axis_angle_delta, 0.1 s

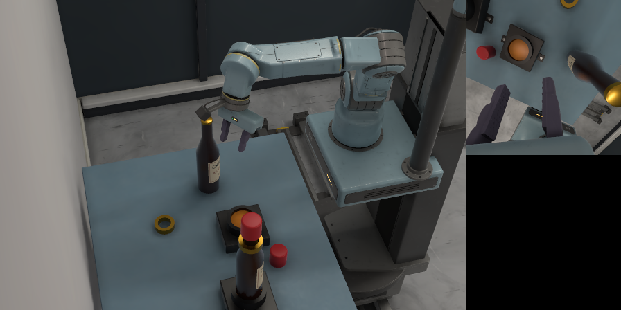R 522 243 267, 25 21 -94, 62 -79 -1, 43. Base. Camera 799 1409 1506, -17 -66 -74, -97 24 0

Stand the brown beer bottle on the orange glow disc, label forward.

position: 1.2 -4.2 3.1; rotation: -0.05 -0.14 -0.99 3.9
base: 0.0 0.0 0.0
